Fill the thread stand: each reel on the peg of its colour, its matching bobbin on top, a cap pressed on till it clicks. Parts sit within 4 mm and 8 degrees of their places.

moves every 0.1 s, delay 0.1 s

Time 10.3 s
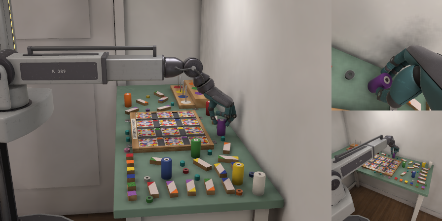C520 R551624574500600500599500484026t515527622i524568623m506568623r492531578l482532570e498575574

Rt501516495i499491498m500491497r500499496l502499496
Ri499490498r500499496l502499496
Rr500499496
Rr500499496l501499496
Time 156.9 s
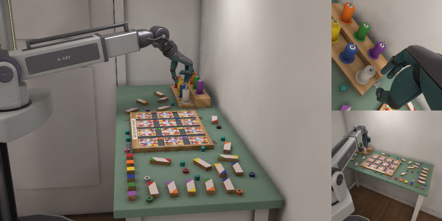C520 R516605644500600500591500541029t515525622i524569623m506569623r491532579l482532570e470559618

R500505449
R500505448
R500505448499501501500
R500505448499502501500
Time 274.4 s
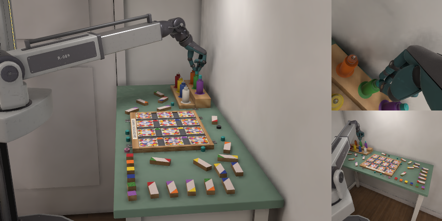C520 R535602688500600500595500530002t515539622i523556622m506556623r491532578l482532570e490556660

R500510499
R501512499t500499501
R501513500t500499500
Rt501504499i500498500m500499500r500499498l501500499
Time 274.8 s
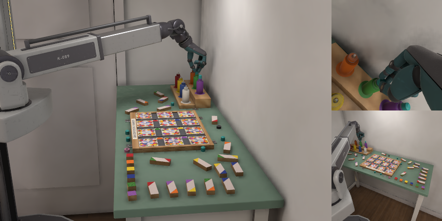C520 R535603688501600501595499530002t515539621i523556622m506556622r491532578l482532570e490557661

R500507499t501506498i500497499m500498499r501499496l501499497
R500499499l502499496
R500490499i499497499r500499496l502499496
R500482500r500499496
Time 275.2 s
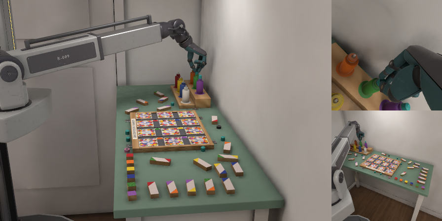C520 R535602688500600500595500530000t515541621i524555621m506556622r492531575l482531567e490555661

R499482499t501504499r500499496l501500498
R500491499t501504499i500498500m500498500r500499496l501500498
Rt500495502i501503501m500502502r499501505l499502506
Ri501502501r499502504
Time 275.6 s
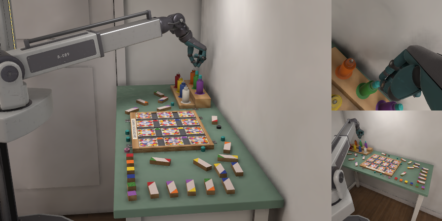C520 R535597688500600500595500530000t515544620i523554621m506554621r492530572l483531564e490551661

Rm500502501r500502504
R501495495t500495501i500504501m500504500r500501502
R502488488500501500500t500493500i500507501m500507500
R503489476500504500500t500490500i500509501m500510500
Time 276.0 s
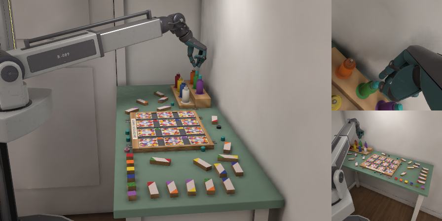C520 R535596687500600500595500530003t515539622i524557622m506557623r491532577l481532570e490550660

R505495461500506500500i500507501
R506501453500506500500
R506507450500507500500
R506510450500507500500i500501500
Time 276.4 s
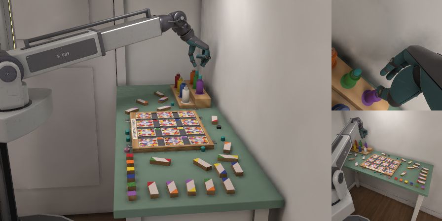C520 R537594672500600500597500523021t515529622i524566623m506566623r491532578l481532571e490549649

R506511450500507500500
R506512451499507500500
R506513451499507500500
R507513450500507500500
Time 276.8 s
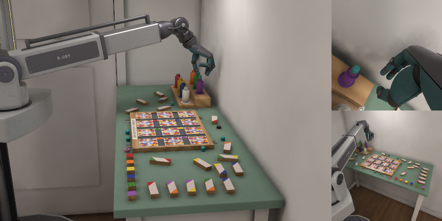C520 R540600648500600500599500511023t515529622i524566623m506567623r491532578l481532571e490555628

R507512451500507500500
R506511452499507500500
R505512451499507500500
R506512451500507500500
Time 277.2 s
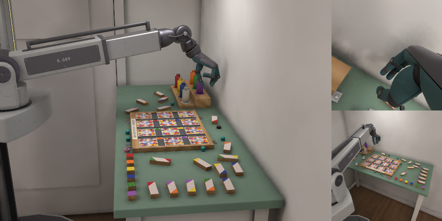C520 R543604629500600500600500501023t515529622i524566623m506567623r491532578l481532571e491558616

R506512451500507500500
R506512450499507500500
R506512451499507500500
R506513450500507500500
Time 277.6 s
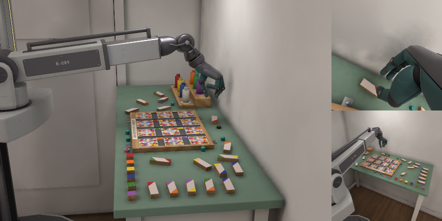C520 R545610607500600500600500491023t515529622i524566623m506567623r491532578l481532571e493563600

R506512451500507500500
R506512451499507500500
R506513451499507500500
R506514452500507500500
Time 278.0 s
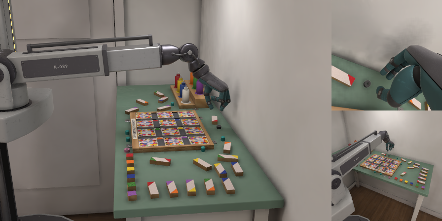C520 R548615586500600500598500480023t515529622i524566623m506567623r491532578l481532571e495567584

R506514453500507500500
R505515459500506500500
R503516470499504500500
R502512482499502500500
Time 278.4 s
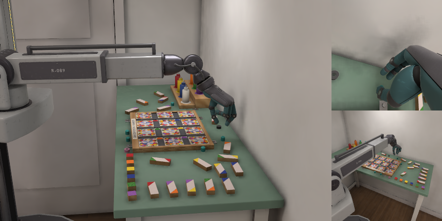C520 R550623564500600501595500470023t515529622i524566623m506567623r491532578l481532571e498574568

R501505493
hold
hold
hold
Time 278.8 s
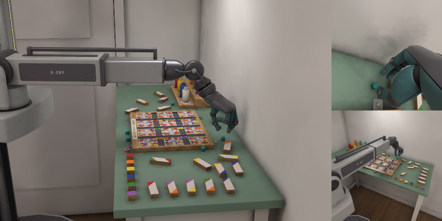C520 R551625561500600500595500469023t515529622i524566623m506567623r491532578l481532571e498576566

hold
R500501500
hold
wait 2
R500510500
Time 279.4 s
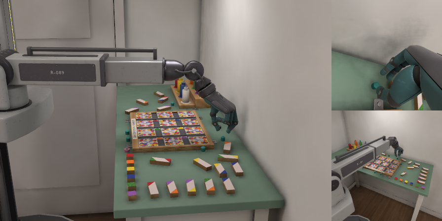C520 R551625561500600500595500469023t515529622i524566623m506567623r491532578l481532571e498576567

R500519500
R500518500
R500514500
R500508500
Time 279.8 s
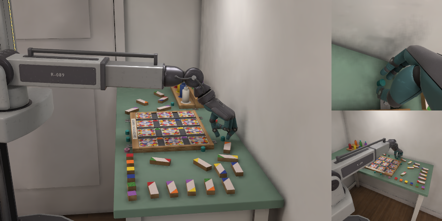C520 R551633562500600500595500469023t515529622i524566623m506567623r491532578l481532571e498582567

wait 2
Rt500502500i500498500m500498500
Rt500505500i500494500m500495500
Rm500495500
Rt500505500i500495499m500495500
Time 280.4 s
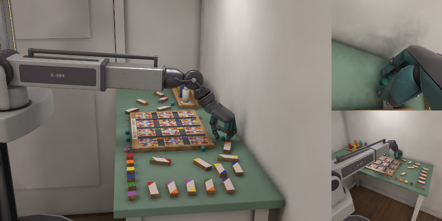C520 R551633562500600500595500469017t515531622i524563623m506564623r491532578l481532571e498583567

Rt500501500i499500500m500499500
Rt500505498i499498500m500497499r500499497l501499498
Rt500502500i500499500m500498500r500500499l501500500
Rt500503499i500501500m500497499
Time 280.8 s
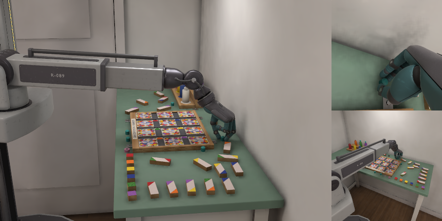C520 R551633562500600500595500469012t515534622i523561623m506561623r491532578l481532570e498583567

Rt500504499i500501500m500496499r500499497l501500498
Rr500499496l501499496
Rt500506498i500498499m500495498
Rr500499496l502499496
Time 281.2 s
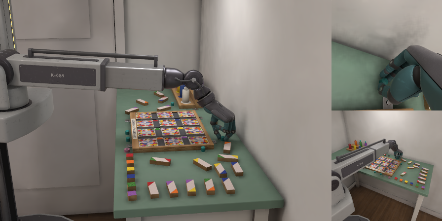C520 R551633562500600500595500469010t516536621i523561622m507560623r491531575l482531567e498583567

Ri500498500r500499496l501500496
R500498499r500499496l501500497
R500491499r500499496l501500497
R500483502r500499496
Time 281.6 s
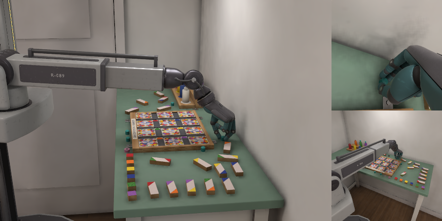C520 R551633562500600500595500469009t516536621i524559622m507560623r492530571l483531563e498582567

R499476515
R497473529500499500500
R496474541500498500500r500500497l501500500
R495479547500497500500
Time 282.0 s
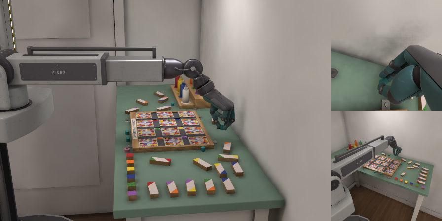C520 R550623569500600500595500469009t516536621i524559622m507560623r492529569l483531561e497574573

R494483550500497500500
R494485550501498500500
R495486551501498500500
R495487550500497500500
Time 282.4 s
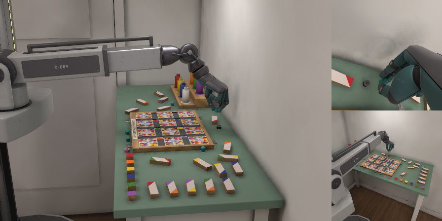C520 R547614594501600500596499473009t516536621i524559622m507560623r492529568l483530560e494566595

R495486550501497501500
R495485550501497500500
R494486550501497500500
R494487551501497500500
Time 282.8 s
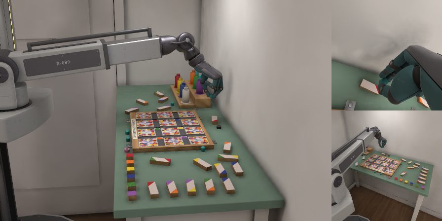C520 R544608617501600500597499477009t516536621i524559622m507560623r492529568l483530560e492561613

R495486551500497500500
R495486550500497500500
R495486550501497501500
R495486550501497500500
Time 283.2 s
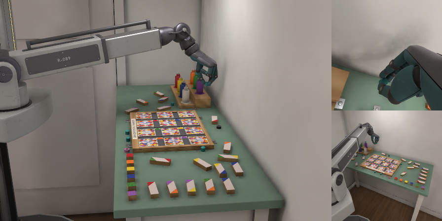C520 R541602640500600500598499481009t516536621i524559622m507560623r492529568l483530560e491555632

R494486551500497500500
R494486551500497500500
R495486550501497500500
R495486551
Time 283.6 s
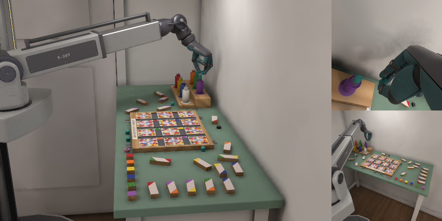C520 R539597660500600499599499485009t516536621i524559622m507560623r492529568l483530560e490551647

R495486550501498500500
R495487550501497500500
R494489551500497500500
R494494550500497500500
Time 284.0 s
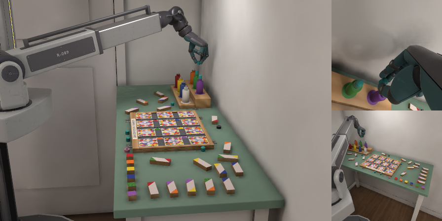C520 R536590686501600500599499489009t516536621i524559622m507560623r492529568l483530560e488545672

R495504549501497500500
R496516542501497500500
R497523527
R499524512
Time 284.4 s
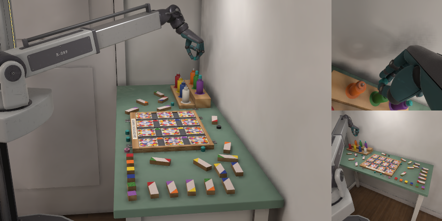C520 R533594706501600500600499494009t516536621i524559622m507560623r492529568l483530560e487549687

R500516503
hold
hold
hold
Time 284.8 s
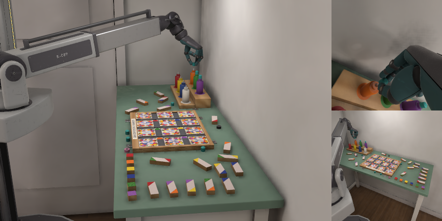C520 R533599708501600500600499494009t516536621i524559622m507560623r492529568l483530560e487553688

hold
hold
R501499498
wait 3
R501505499
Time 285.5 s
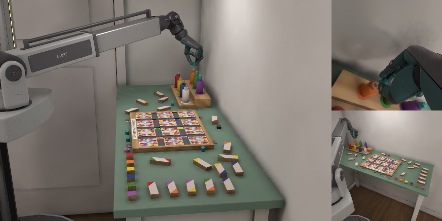C520 R533599708501600500600499494009t516536621i524559622m507560623r492529568l483530560e487553688

R501510500500500501500
R500511500
R500510499
R500506499
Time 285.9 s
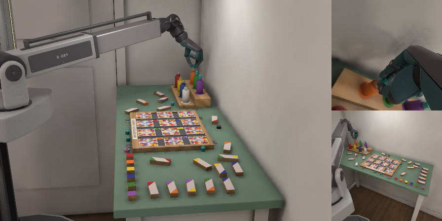C520 R533603708500600500600500494009t516536621i524559622m507560623r492529568l483530560e488556688

hold
hold
Rt500503499m499496499
Rt500501500m500499500r500500499
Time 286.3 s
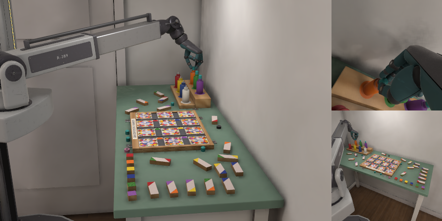C520 R533604708500600500600500494009t516536621i524559622m507560623r492529568l483530560e488557688

Rt500499500i500501500m500501500r500499500l501500500
Rr499500500l499500500
Rt500499500m500501500r500500499l499500500
Rt500499500i500502501m500501500r500501500l500500501
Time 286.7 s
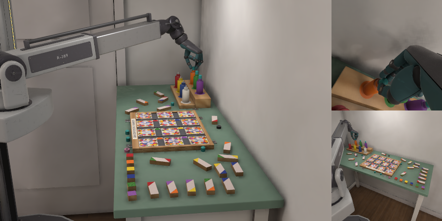C520 R533604708500600500600500494011t516535622i524560622m507561623r492528568l483530560e488557688

Rt500497500i500504501m500503500l501500500
Rt500495500i500506501m500505500r500500503l501501502
Rr499501506l500500502
Rr499501507l500501508
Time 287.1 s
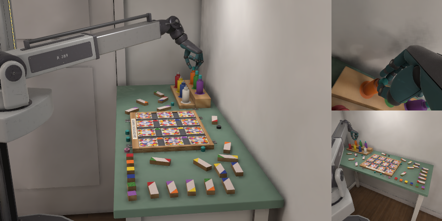C520 R533604708500600500600500494017t515532622i524563623m507564623r492529569l483530560e488557688

Rr499502506l499501508
Rr500501504l499502507
Rr500501502
Rl500501502
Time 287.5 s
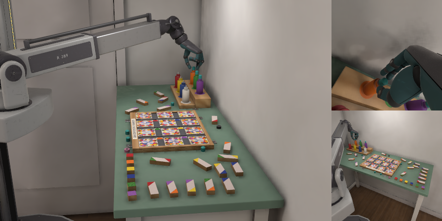C520 R533604708500600500600500494022t515529622i524566623m507566623r491531577l482532569e488557688

hold
hold
R500489498t500503500i500494499m500495499l500500501
R500480497t500504501i500492499m500494500
R500482498m500494500
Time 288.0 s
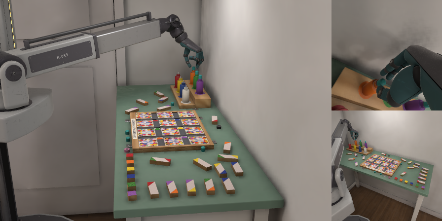C520 R533601708500600500600500494019t516530622i524564623m507564623r491531578l482532570e487556688

R500489499t499504500m500495500
Rt499505500i500497500m500495500
Rt500505500
R501499499t500503500i501500500m500499500
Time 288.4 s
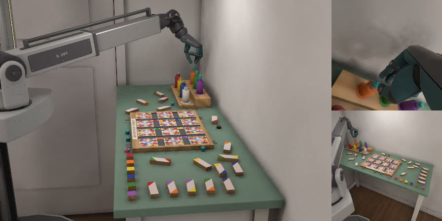C520 R533597708500600500600500494007t515536622i524558622m507558623r491531578l481532570e487551688

Rt501507497i499496499m499496498r500500499l501500500
R500501499t500502500i500499500m500499500r500500501l501500501
R500507499r500500501
R500513499r499500500
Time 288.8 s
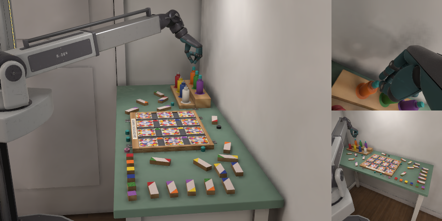C520 R533598708500600500600500494000t515540621i523555621m506555622r491531578l482532570e487551688

R501513499i500501500m500501500r500500499
R501511499
R500509499
R500508499
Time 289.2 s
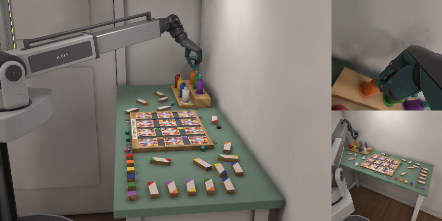C520 R533602708500600500600500494002t515540622i524556622m506556623r491531579l482532571e487556688

R501511499t500499500
R501513500
R501512500
R501511500m500500501
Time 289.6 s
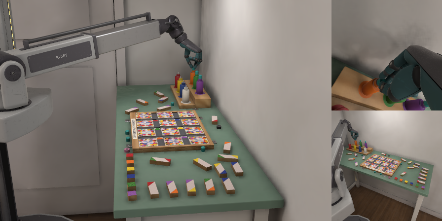C520 R533603708501600500600499494002t515539622i523556622m506556622r491531579l482532571e487557688

R501503500
R500494499t501502499i500499500
R500486499t501507498i499497499m500498499r500499496l501500498
R500480498t501508497i499496499m500497498l501499496
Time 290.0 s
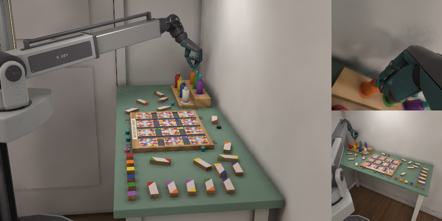C520 R533602708500600500600500494002t515539621i523556621m506556623r491531579l482532571e488556688

R500486498t500498501i500501500m500501500r500500499l500500501
Rm500502501r500500501l500501502
R501499499
Rr500500501
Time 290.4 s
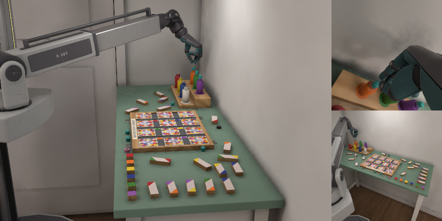C520 R533597708500600500600500494002t515539622i523556621m506556623r491531578l482532570e487551688

R500499498t500497500i501503500m500502500
R498496493500504500500t500494500i500506501m500505500
R495494487500508500500t500491500i500509501m500509500
R491497481500512500500t500491500i500508501m500509500
R488502476500515500500t500494500m500506500
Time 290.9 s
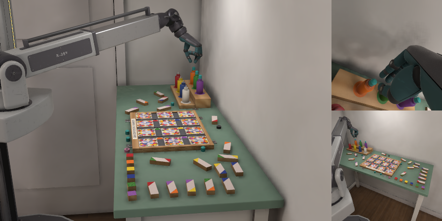C520 R532596705500600500599500488012t515534622i523561623m506561623r491531578l482532570e486550687

R487505473500517500500
R487506472500518500500i500501500
R486507472499518500500
R486508472499517500500
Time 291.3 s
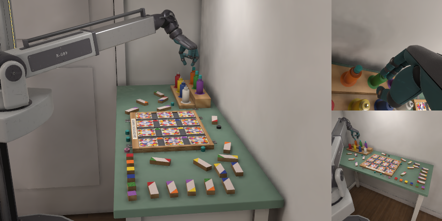C520 R525598693500600501592500460023t515529622i524566623m506567623r491531578l482532570e480552681

R487509472500517500500
R487509472500518501500
R487509472500518501500
R487510472499518500500
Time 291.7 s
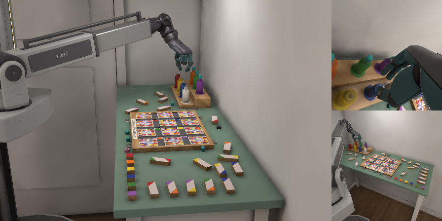C520 R519602680500600501578500437023t515528622i524566623m506567623r491531578l482532570e477556676

R487512472499518500500
R487513472500518501500
R486516472500518501500
R487520472499517501500
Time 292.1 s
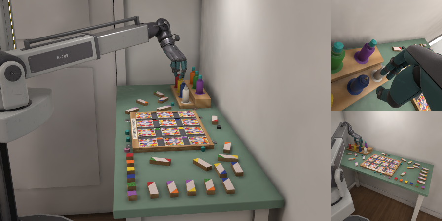C520 R513606670501600501560500420023t515528622i524566623m506567623r491531578l482532570e475559672

R488527474499516501500
R489532477500514500500
R493532484500510500500
R497526492500505501500
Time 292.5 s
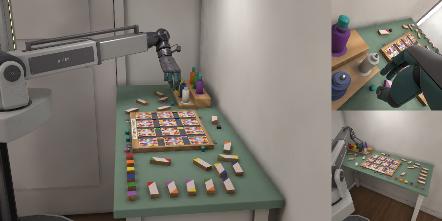C520 R507620658501600500538500407023t515528622i524566623m506567623r491531578l482532570e474572665

R499515497
hold
R501500499500500500500
hold
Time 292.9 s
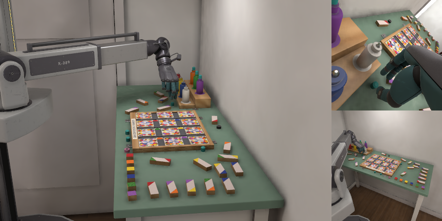C520 R507625657500600500535500406023t515528622i524566623m506567623r491531578l482532570e474576665

R501502499
R501510500
R501518500
R501518500
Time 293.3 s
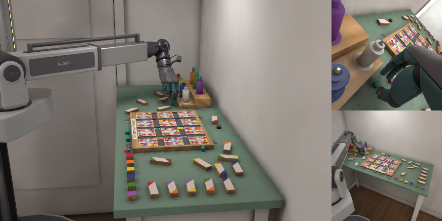C520 R507630657500600500535500406023t515528622i524566623m506567623r491531578l482532570e475579665

R501513499
R501507499
hold
hold
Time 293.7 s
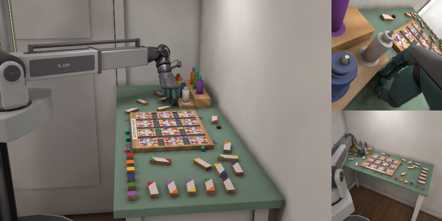C520 R507634657500600500535500406023t515528622i524566623m506567623r491531578l482532570e475583665

R500499499
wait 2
Rt500503500i500497500m500496500
Rt500505500i500496500m500495500
Ri500495500m500495500
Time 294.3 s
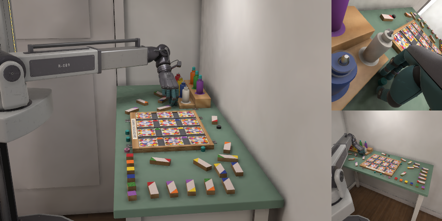C520 R507633657500600500535500406019t515531622i524564623m506564623r491531578l482532570e475583665

Rt500504500i500495499m500495500
Rt500499500i500499500m500499500
Rt500504499i500498500m500497499r500500498l501500499
Rt500506498i499498500r500499496l501499496
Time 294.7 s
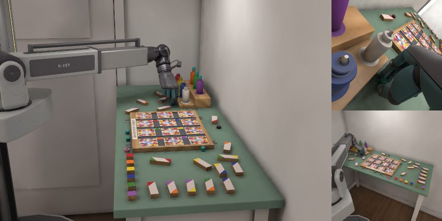C520 R507633657500600500535500406013t515533622i524561623m506560623r491531578l482532570e475583665

Rm500497499
Rt501505498i499497499m500497499r500499496l501499496
Rr500499496l501499496
Rt501504499r500499496
